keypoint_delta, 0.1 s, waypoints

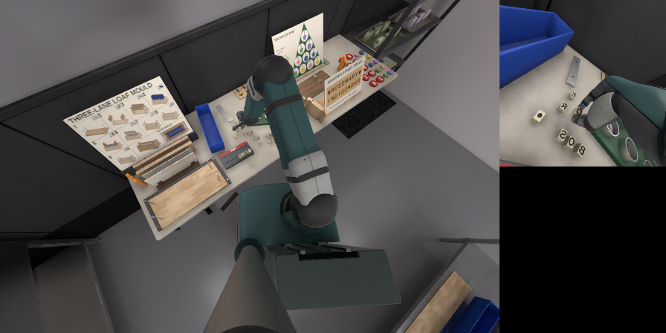R -48 837 603, -1 100 0, -33 0 94, 3, tips 15 34 124, 16 60 125, 7 44 69. Base. Head -3 68. Camera 893, 0 93 37, 100 0 0

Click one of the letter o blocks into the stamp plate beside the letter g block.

R490470441498500502502500494t504530486i506471485m500500497 B500500500 E496497
